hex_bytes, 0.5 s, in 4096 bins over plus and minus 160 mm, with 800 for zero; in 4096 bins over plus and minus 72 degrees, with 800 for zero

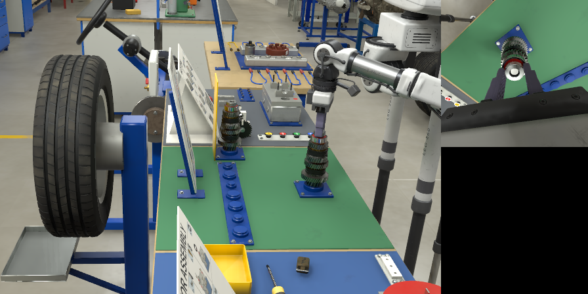R 304 554 1487, 0 100 0, -30 0 -95, 33. Base. Camera 748, 1 38 92, 100 -4 0

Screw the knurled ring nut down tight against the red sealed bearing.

807809801806806808902800800800
